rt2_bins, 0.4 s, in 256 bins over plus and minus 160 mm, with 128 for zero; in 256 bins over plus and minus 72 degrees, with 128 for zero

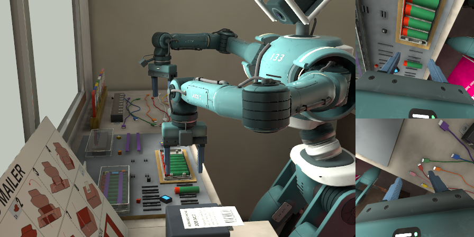R 403 -401 133, 0 0 -100, 67 -74 -1, 70. L 391 167 64, 0 0 -100, -100 0 0, 73. Base. Camera 517 1170 485, -10 -96 -27, -99 11 0

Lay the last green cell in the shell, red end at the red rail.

0 128 128 128 128 128 128 93 126 154 119 128 128 128 86 128 128 128
